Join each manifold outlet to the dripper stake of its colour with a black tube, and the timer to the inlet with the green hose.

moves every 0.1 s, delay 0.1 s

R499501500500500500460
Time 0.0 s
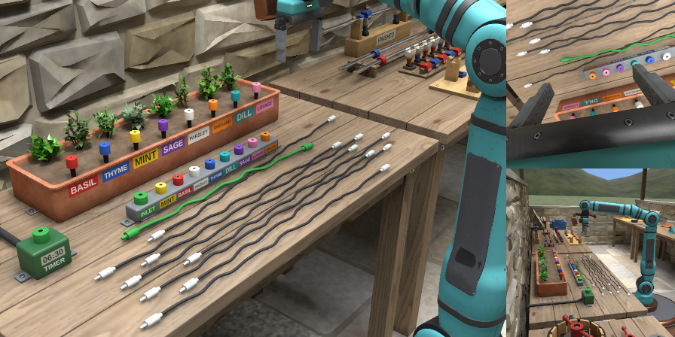C528 R528612597500600500431500428110

R493503495500499500460
R484508487501497501460
R472514477502492502460
R464518469503486503467
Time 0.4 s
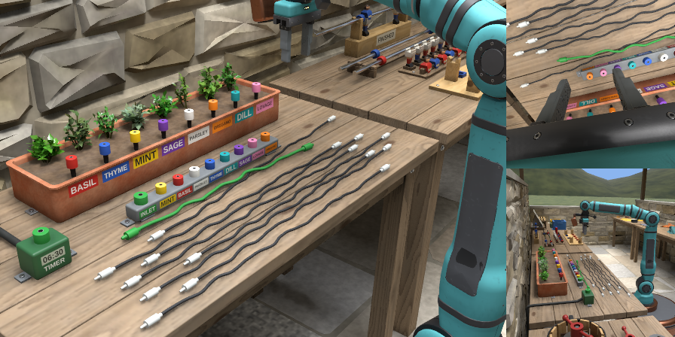C528 R524614594499600501433500426038

R458521464503480505500
R456522463503478506500
R456522462503477507500
R456522462503477507500
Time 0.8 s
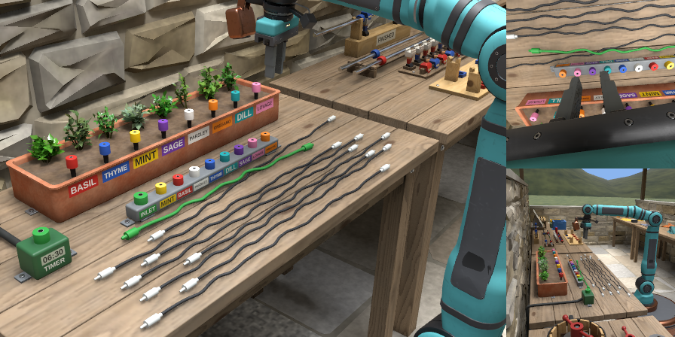C528 R510621581493600504453500412026

R456522462503476508500
R455522463502476508500
R455522463502476508500
R455522462501476508500
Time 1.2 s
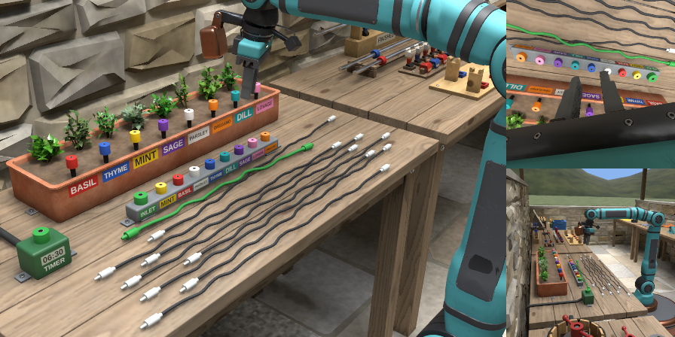C528 R495628568483598504479500402026

R455522462500476508500
R456522462499476508500
R455522463499477508500
R455522463499477508500
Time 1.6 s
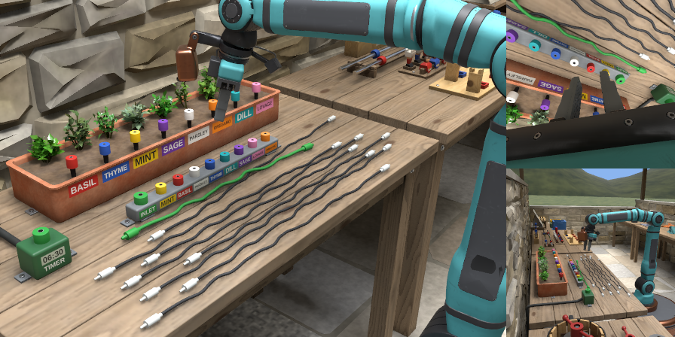C528 R480636555474597498507500400026

R455522462498477508500
R455523462498476508500
R455522462497476508500
R455522463497476508500
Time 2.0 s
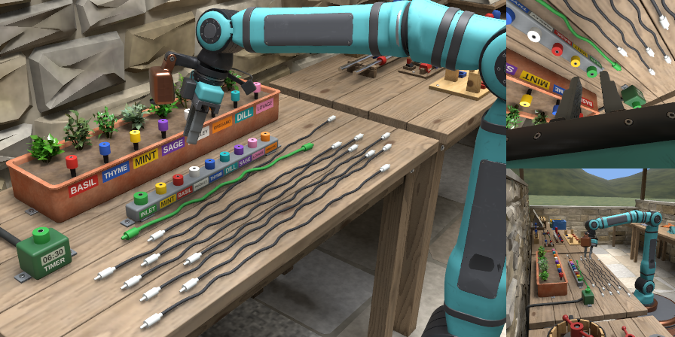C528 R465643542468594489534501406026

R455524463496476507500
R455526464495476507500
R457530465495476506500
R459534467494477506500
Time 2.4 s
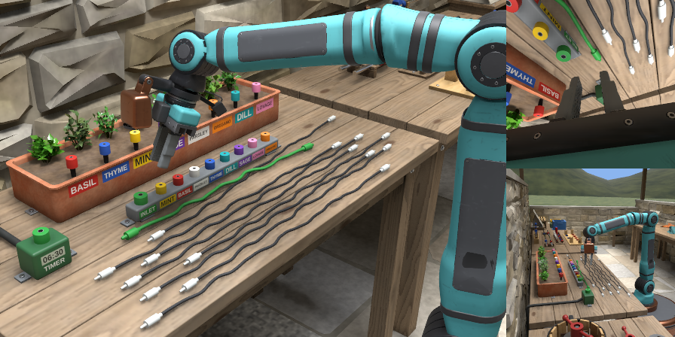C528 R450651529465591476558500419026

R466541472495479505500
R474547479495482505500
R484546488496488503500
R492540494497493502500
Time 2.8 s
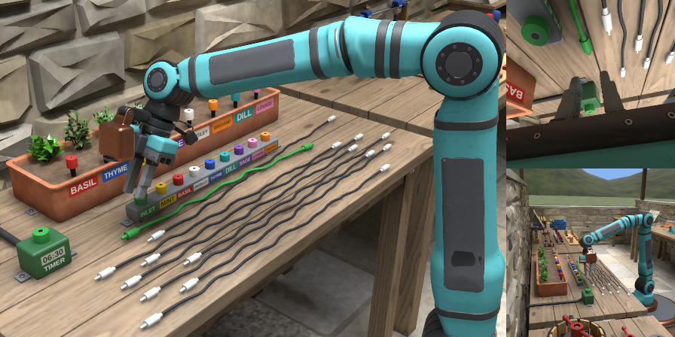C528 R440666521468587464575500434026

R497527499
hold
hold
hold
